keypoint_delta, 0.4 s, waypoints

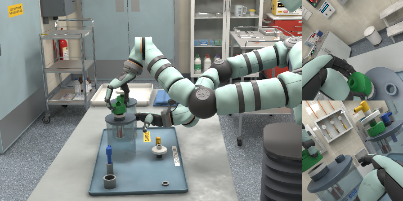R -82 508 1303, -75 21 -63, -64 1 77, 81, tips 13 -28 92, 18 107 92, 3 108 93. L -116 420 1270, 0 100 0, 82 0 57, 39, tips 13 -13 104, 18 -65 105, 3 -65 105. Base. Camera 620, -1 30 95, 100 2 0

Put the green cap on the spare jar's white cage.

R475505482499501500500500501t500500500i500500500m500500500 L500500501488501491512501508t501485498i499509499m500506499 B500500500
